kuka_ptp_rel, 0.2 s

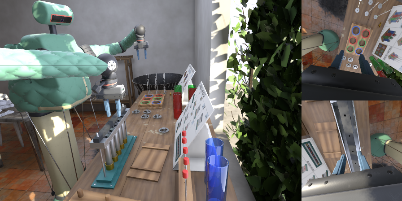R joints 112 69 -115 130 -87 81 -38, 575 -328 220, 0 0 -100, -99 -14 0, 36. L joints 121 88 -99 136 -74 104 -30, 464 432 373, 0 0 -100, 99 17 0, 46. Torso joints 742. Camera 945 -962 510, -28 90 -32, 96 27 -7

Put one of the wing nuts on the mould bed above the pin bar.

R: PTP_REL {A1 -0.68, A2 -4.64, A3 1.87, A4 -2.15, A5 1.73, A6 -0.29, A7 -1.22}
R: GRIP(53.8)
L: PTP_REL {A1 -0.03, A2 -0.09, A3 -0.03, A4 -0.08, A5 -0.01, A6 -0.03, A7 0.00}
